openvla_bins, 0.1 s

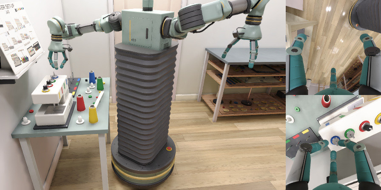R -511 -171 1209, -12 94 32, -73 14 -67, 30, tips 0 -23 146, 20 12 147, -20 12 146. L 447 -161 905, -3 89 46, -85 -27 45, 142, tips 0 82 147, 71 -41 147, -71 -41 147. Base. Camera 698, 3 -89 -46

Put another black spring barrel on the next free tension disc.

128 131 146 127 129 126 55 128 128 128 128 128 128 128 128 128 128 128 128 128 128 128 255 128 128 128 128 128 128 128 128 128 128 128 128
